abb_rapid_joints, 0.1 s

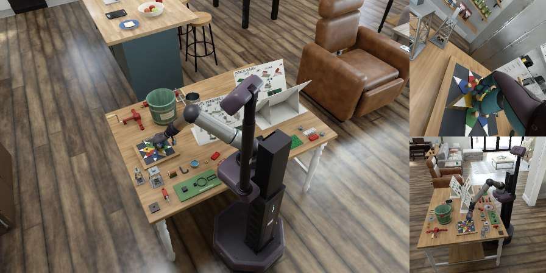R joints -32 61 -23 86 109 37 -132, 631 253 76, 21 3 -98, 50 86 13, 6, tips 15 34 125, 24 55 125, 6 56 126, -10 40 64, -21 39 57. Torso joints 710. Base. Camera -627 802 1556, 55 -41 -72, -64 -77 -5
MoveAbsJ [-32.3,61.0,-23.4,86.0,109.5,37.0,-132.1], vmax, fine, tool0;
g_MoveTo 6.5;
Set_thumb [15.2,34.1,124.6];
Set_index [23.5,54.9,125.4];
Set_middle [6.3,56.3,125.8];
Set_ring [-10.1,40.2,63.8];
Set_little [-21.0,39.2,57.5];
Set_torso [710.1];
Set_base [0.0,0.0,0.0];

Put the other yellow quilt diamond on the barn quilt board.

MoveAbsJ [-32.3,62.7,-22.9,86.9,116.4,37.4,-139.5], vmax, fine, tool0;
g_MoveTo 0.0;
Set_thumb [15.2,36.7,124.0];
Set_index [23.1,53.3,125.1];
Set_middle [5.9,54.6,125.3];
Set_ring [-10.2,40.3,63.7];
Set_little [-20.6,39.2,57.3];
Set_base [0.1,-0.1,0.0];
